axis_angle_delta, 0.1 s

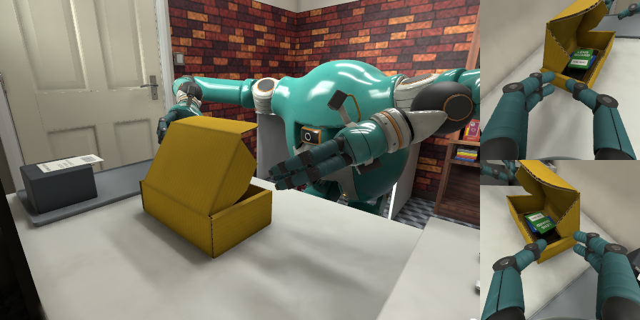R 555 -126 115, 62 67 -41, 78 -54 31, 41, tips 0 -30 146, 12 28 147, -12 29 147. L 564 156 110, 59 -69 -42, -81 -51 -29, 16, tips 0 17 145, 12 -16 146, -12 -16 146. Base. Camera 882 371 252, -69 -66 -30, -69 72 -2

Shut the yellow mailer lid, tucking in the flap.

right position: -0.1 -0.2 0.6; rotation: -0.52 0.62 0.59 3.7; gripper: 4.1; thumb: 0.0 0.0 0.0; index: 0.0 0.0 0.0; middle: 0.0 0.0 0.0
left position: 0.1 0.3 0.1; rotation: 0.54 0.52 -0.66 4.1; gripper: 1.6; thumb: 0.0 0.0 0.0; index: 0.0 0.0 0.0; middle: 0.0 -0.1 0.0
base: 0.0 0.0 0.0
